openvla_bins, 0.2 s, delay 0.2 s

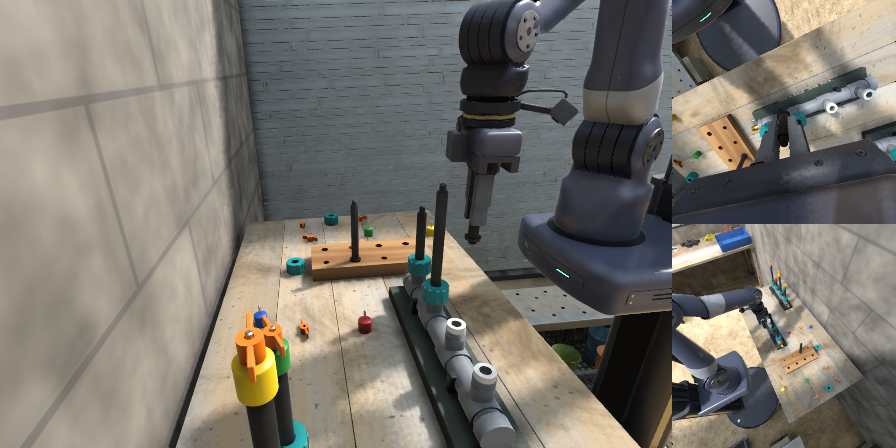R 194 -15 521, 3 92 40, -1 40 -92, 14. Base. Camera 401, -4 -92 -39

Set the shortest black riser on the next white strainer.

116 153 109 128 128 128 20 128 128 128
